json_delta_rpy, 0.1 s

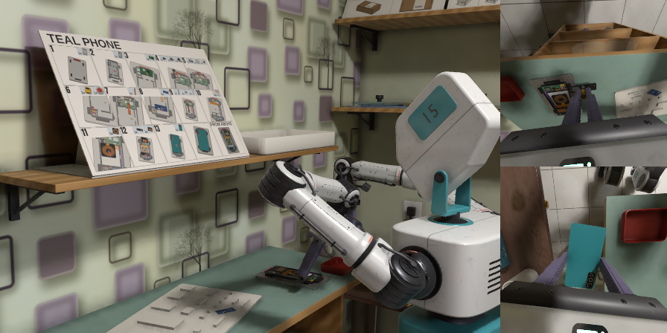R 612 -270 55, 0 0 -100, -3 100 0, 78. L 442 100 63, 41 13 -90, -32 95 -1, 12. Base. Camera -555 1161 541, 75 -65 -13, -65 -76 1

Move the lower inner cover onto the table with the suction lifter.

{"right": {"grip": 0.54}, "left": {"position": {"x": -2.4, "y": 6.8, "z": -10.9}, "grip": 0.00}}
